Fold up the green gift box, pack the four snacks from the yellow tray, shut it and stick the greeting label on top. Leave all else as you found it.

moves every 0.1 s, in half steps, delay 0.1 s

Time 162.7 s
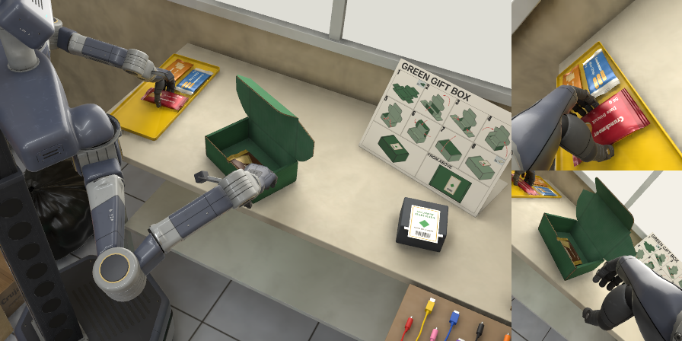C544 R502772506506598520531479593046t515516624i521578625m504578625r487578621l472580609e435746425 L427809653500600500460500408067t515496625i521413626m504413625r487413621l473417609e340745650

L497438499e502468508
L497456499
L499484498
hold
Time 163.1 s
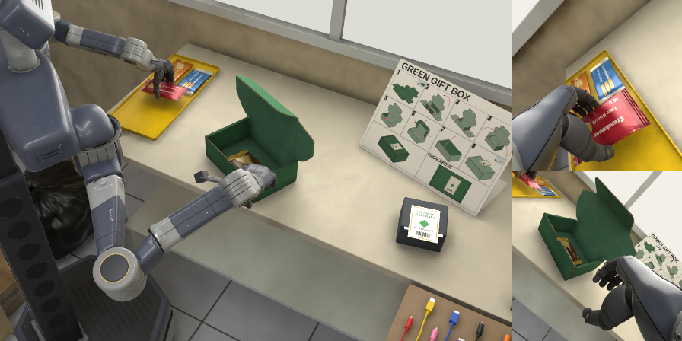C544 R502772506506598520531479593046t515516624i521578625m504578625r487578621l472580609e435746425 L426799653500600500460500408067t515496625i521414626m504413625r487413621l473417610e340741651

hold
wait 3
L499498498
hold
L499500498
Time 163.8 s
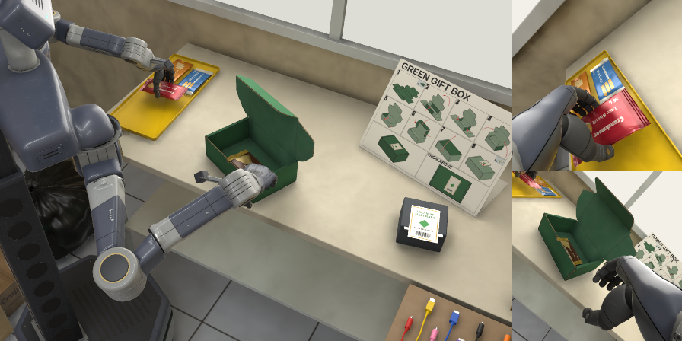C544 R502772506506598520531479593046t515516624i521578625m504578625r487578621l472580609e435746425 L427799653500600500460500408067t515496625i521414626m504413625r487413621l473417610e340741651

hold
hold
L501454497t499485500i500507500
L507412492500502500500e509456509
L522406477500506500500e531450510
